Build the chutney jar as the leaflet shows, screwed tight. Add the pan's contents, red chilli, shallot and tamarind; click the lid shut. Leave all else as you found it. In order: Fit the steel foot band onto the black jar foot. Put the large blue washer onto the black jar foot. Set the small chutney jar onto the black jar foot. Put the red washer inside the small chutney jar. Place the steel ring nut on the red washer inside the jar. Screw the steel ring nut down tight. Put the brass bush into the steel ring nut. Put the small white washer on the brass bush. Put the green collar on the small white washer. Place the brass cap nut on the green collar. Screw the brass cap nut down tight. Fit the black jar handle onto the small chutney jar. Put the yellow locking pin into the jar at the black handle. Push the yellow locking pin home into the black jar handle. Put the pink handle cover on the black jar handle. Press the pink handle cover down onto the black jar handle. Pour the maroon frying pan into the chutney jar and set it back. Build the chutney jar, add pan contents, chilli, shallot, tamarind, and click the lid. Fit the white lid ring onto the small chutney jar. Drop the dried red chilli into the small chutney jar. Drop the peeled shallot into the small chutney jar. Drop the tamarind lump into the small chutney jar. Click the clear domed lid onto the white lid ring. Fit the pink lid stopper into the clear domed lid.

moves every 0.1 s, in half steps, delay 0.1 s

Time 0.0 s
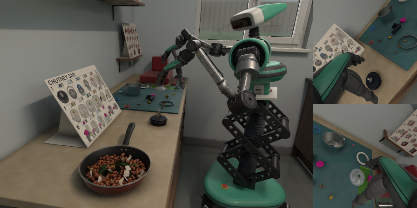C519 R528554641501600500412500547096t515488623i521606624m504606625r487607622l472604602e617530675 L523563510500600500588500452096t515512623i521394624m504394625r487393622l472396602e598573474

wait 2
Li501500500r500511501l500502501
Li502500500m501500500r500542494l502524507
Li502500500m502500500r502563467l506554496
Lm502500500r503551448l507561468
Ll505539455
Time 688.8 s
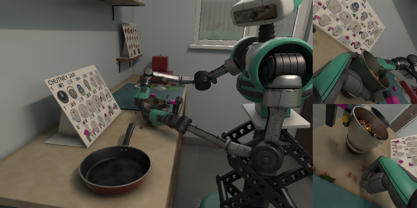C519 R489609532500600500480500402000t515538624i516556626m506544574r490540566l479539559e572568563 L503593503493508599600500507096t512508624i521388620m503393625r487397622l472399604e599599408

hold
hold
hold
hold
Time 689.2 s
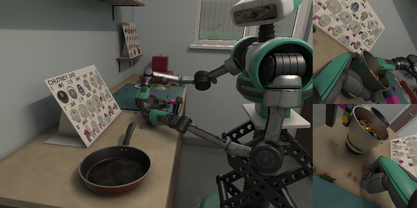C519 R489609532500600500480500402000t515538624i516556626m506544574r490540566l479539559e572568563 L503593503493508599600500507096t512508624i521388620m503393625r487397622l472399604e599599408

hold
hold
hold
hold
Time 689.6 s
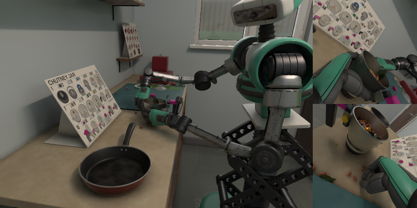C519 R489609532500600500480500402000t515538624i516556626m506544574r490540566l479539559e572568563 L503593503493508599600500507096t512508624i521388620m503393625r487397622l472399604e599599408

hold
hold
hold
hold
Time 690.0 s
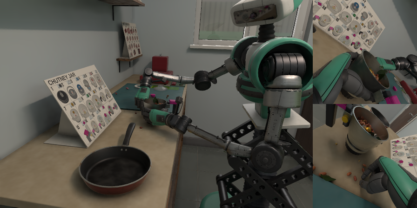C519 R489609532500600500480500402000t515538624i516556626m506544574r490540566l479539559e572568563 L503593503493508599600500507096t512508624i521388620m503393625r487397622l472399604e599599408

hold
hold
hold
hold
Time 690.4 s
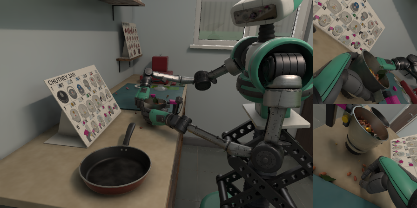C519 R489609532500600500480500402000t515538624i516556626m506544574r490540566l479539559e572568563 L503593503493508599600500507096t512508624i521388620m503393625r487397622l472399604e599599408

hold
hold
hold
hold
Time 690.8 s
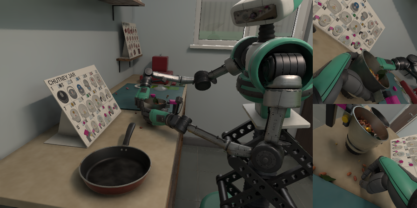C519 R489609532500600500480500402000t515538624i516556626m506544574r490540566l479539559e572568563 L503593503493508599600500507096t512508624i521388620m503393625r487397622l472399604e599599408

hold
hold
hold
hold
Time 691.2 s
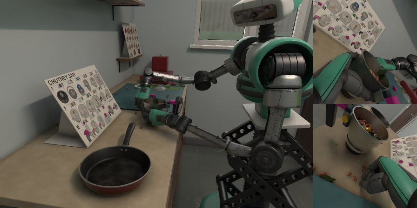C519 R489609532500600500480500402000t515538624i516556626m506544574r490540566l479539559e572568563 L503593503493508599600500507096t512508624i521388620m503393625r487397622l472399604e599599408

hold
hold
hold
hold
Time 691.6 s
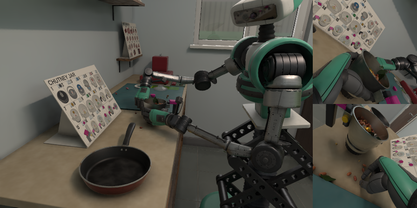C519 R489609532500600500480500402000t515538624i516556626m506544574r490540566l479539559e572568563 L503593503493508599600500507096t512508624i521388620m503393625r487397622l472399604e599599408

hold
hold
hold
hold
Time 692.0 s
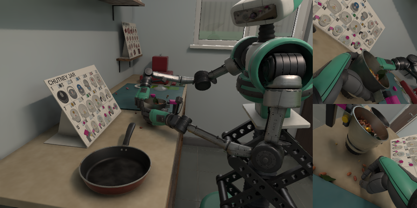C519 R489609532500600500480500402000t515538624i516556626m506544574r490540566l479539559e572568563 L503593503493508599600500507096t512508624i521388620m503393625r487397622l472399604e599599408

hold
hold
L512488497502500500500
L526480496504502500500
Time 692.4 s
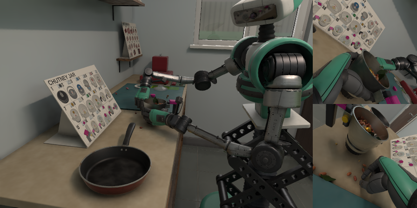C519 R489609532500600500480500402000t515538624i516556626m506544574r490540566l479539559e572568563 L503593503493508599600500507096t512508624i521388620m503393625r487397622l472399604e599599408

L544482502504506500500
L561488509504512500500
L570494516502514500500
L574496518500514500500
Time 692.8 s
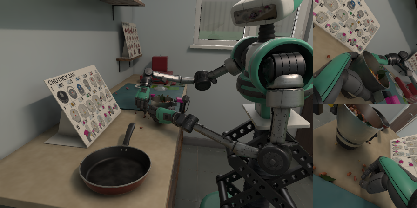C519 R489609532500600500480500402000t515538624i516556626m506544574r490540566l479539559e572568563 L514590504499505600600500501096t512508624i521388620m503393625r487397622l472399604e603598405

L574498520500516500500
L574496520500516500500
L574498520500516500500
L574498520500516500500
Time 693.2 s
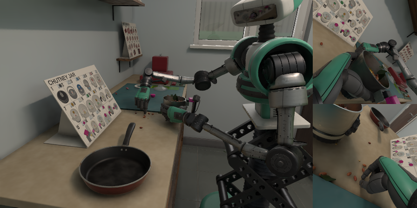C519 R489609532500600500480500402000t515538624i516556626m506544574r490540566l479539559e572568563 L530590508509506599600500491096t512508624i521388620m503393625r487397622l472399604e608597400

L574498520500516500500
L574496520502516500500
L576496520500516500500
L574498520500516500500
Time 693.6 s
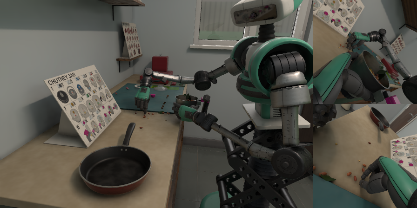C519 R489609532500600500480500402000t515538624i516556626m506544574r490540566l479539559e572568563 L546590513521505598598500479096t512508624i521388620m503393625r487397622l472399604e611595396

L572502522500516500500
L566510523500514500500
L546528522500512500500
L524548520500510500500
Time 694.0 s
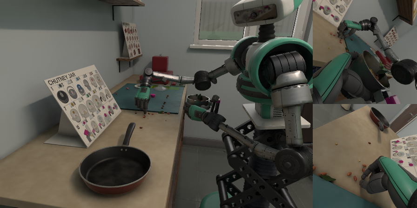C519 R489609532500600500480500402000t515538624i516556626m506544574r490540566l479539559e572568563 L561592518531505595595500469096t512508624i521388620m503393625r487397622l472399604e613594393

L507560517500508500500
L501564514500506500500
L497566506
L494566500498502502500
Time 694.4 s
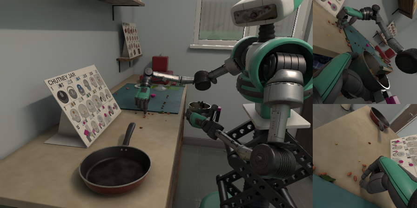C519 R489609532500600500480500402000t515538624i516556626m506544574r490540566l479539559e572568563 L563605522536505593593500464096t512508624i521388620m503393625r487397622l472399604e591592389

L500560500
L502558500500502500500
L500558498
L498558498
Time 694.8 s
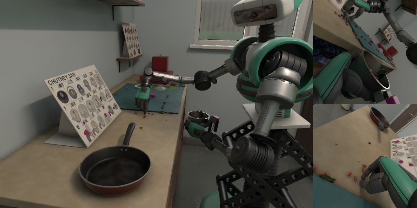C519 R489609532500600500480500402000t515538624i516556626m506544574r490540566l479539559e572568563 L563619522536505593593500464096t511508624i521388620m503393625r487397622l472399604e576588391

L500558500
L500556500
L500544500
L500530500
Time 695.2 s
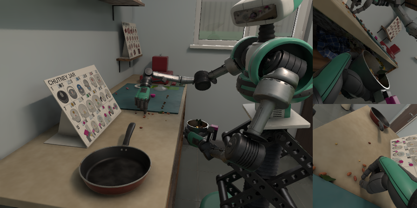C519 R489609532500600500480500402000t515538624i516556626m506544574r490540566l479539559e572568563 L563631522536505593593500464096t511508624i521388620m503393625r487397622l472399604e573589397

L500514498
hold
L500498500
hold
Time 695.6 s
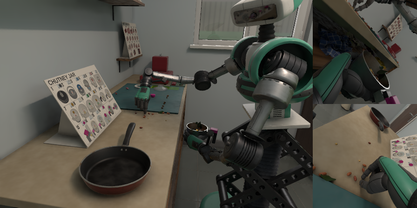C519 R489609532500600500480500402000t515538624i516556626m506544574r490540566l479539559e572568563 L563634522536505593593500464096t511508624i521388620m503393625r487397622l472399604e572589399

hold
hold
hold
hold
